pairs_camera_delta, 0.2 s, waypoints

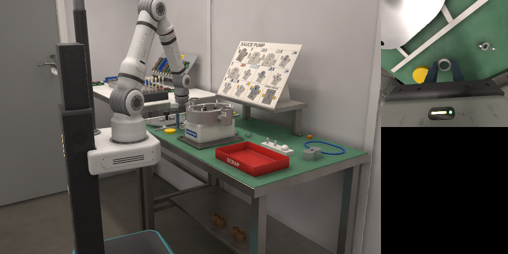R -39 -6 1890, 2 96 27, 100 -3 2, 31. Base. Camera 529, -2 -96 -27

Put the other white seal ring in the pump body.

position x=-4 y=-42 z=-3 grip=-8 | base forward=+0 left=+0 turn_left=+0.0
